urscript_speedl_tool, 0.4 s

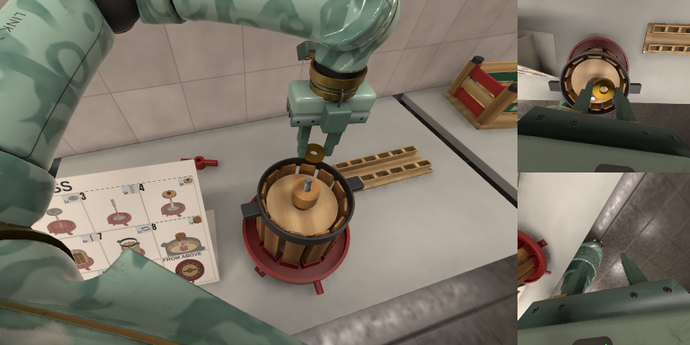R 435 329 75, 0 100 0, 90 0 -44, 60. L 99 295 284, 0 100 1, 100 0 9, 37. Base. Head 25 52. Camera 1433, 0 79 62, 100 0 0

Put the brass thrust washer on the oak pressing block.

speedl(in_tool([0.000, 0.000, 0.000, 0.00, 0.00, 0.00]), a=5) # right
rq_move(116) # right
speedl(in_tool([-0.077, -0.024, 0.026, -0.01, 0.00, 0.26]), a=5) # left
rq_move(191) # left
set_base([0.000, 0.000, 0.000])
set_head([0.00, 0.00])
